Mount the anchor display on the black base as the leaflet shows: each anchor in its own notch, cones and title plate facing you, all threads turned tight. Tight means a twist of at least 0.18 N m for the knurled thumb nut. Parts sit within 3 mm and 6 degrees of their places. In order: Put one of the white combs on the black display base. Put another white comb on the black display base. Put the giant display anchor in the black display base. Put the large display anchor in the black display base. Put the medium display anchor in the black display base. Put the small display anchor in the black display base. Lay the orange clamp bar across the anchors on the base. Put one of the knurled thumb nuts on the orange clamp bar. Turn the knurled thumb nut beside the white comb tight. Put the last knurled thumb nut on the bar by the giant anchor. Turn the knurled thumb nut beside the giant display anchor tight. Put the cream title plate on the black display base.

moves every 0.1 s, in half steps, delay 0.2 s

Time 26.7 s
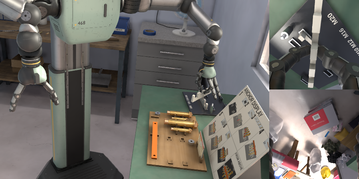C526 R423635484500600500582500558126t500425645i523574647m500574647r477574647e358530500 L609668608503600498425504566004t500512644i523413642m500490646r477416643e579568670

L545512566500438500500
L536524546502442499500
L528538525501450497500
L522548510499460498500
L511542503500476500500
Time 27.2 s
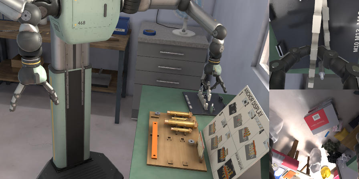C526 R423635484500600500582500558126t500425645i523574647m500574647r477574647e358530500 L622673626503600500401503512004t500512644i523413642m500490646r477416643e576567677

L503530501500490500500
L497516499
hold
hold
hold
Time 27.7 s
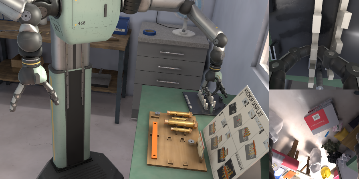C526 R424635484500600500582500558126t500425645i523574647m500574647r477574647e358530500 L624682627503600500400503496004t500512644i523413642m500490646r477416643e578570672

hold
hold
L497496499
L496496498
hold
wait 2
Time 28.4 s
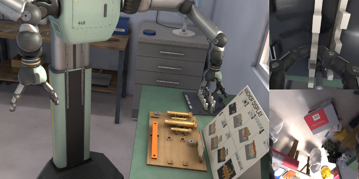C526 R423635484500600500582500558126t500425645i523574647m500574647r477574647e358530500 L624682626503600500400503496004t500512644i523413642m500490646r477416643e578570672

L500502500
L501508497497500499500
L499508498
L498504501
hold
hold
